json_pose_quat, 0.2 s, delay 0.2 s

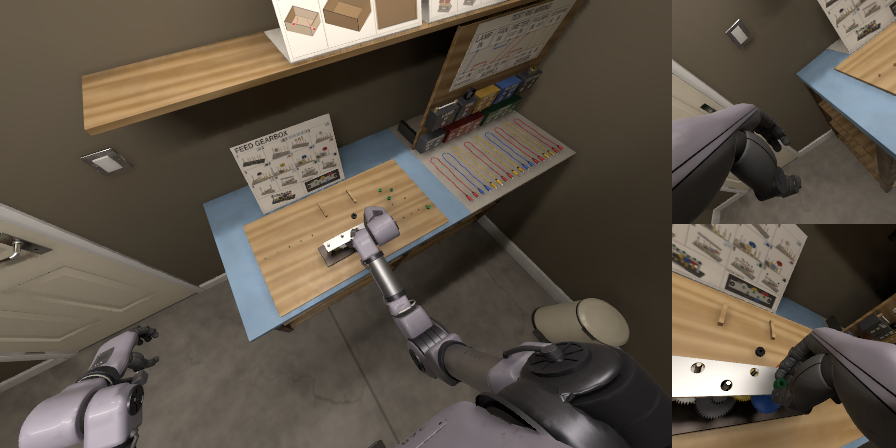R 496 -327 122, 1 -2 -100, 87 -49 2, 9, tips 14 32 125, 21 59 125, 5 55 125, -12 43 56, -28 40 51. L 441 389 206, 0 0 -100, -100 0 0, 44, tips 15 -18 124, 23 -76 126, 5 -76 125, -13 -76 122, -34 -77 109. Base. Head -29 62. Camera 216 -32 871, 41 -23 -88, -49 -87 0
{"right": {"position": [0.496, -0.327, 0.122], "rotation": [0.011, 0.864, 0.503, 0.001], "gripper": 0.009, "thumb": [0.014, 0.032, 0.125], "index": [0.021, 0.059, 0.125], "middle": [0.005, 0.055, 0.125], "ring": [-0.012, 0.043, 0.056], "little": [-0.028, 0.040, 0.051]}, "left": {"position": [0.441, 0.389, 0.206], "rotation": [0.001, -0.707, 0.707, 0.001], "gripper": 0.044, "thumb": [0.015, -0.018, 0.124], "index": [0.023, -0.076, 0.126], "middle": [0.005, -0.076, 0.125], "ring": [-0.013, -0.076, 0.122], "little": [-0.034, -0.077, 0.109]}, "base": [0.000, 0.000, 0.000], "head": [-0.512, 1.081]}

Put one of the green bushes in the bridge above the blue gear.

{"right": {"position": [0.496, -0.328, 0.141], "gripper": 0.017, "thumb": [0.014, 0.028, 0.125], "index": [0.022, 0.065, 0.125], "middle": [0.005, 0.062, 0.125], "ring": [-0.012, 0.042, 0.058], "little": [-0.028, 0.040, 0.052]}, "left": {"thumb": [0.014, -0.017, 0.124], "index": [0.024, -0.076, 0.126], "ring": [-0.014, -0.076, 0.122], "little": [-0.035, -0.077, 0.109]}, "head": [-0.510, 1.079]}
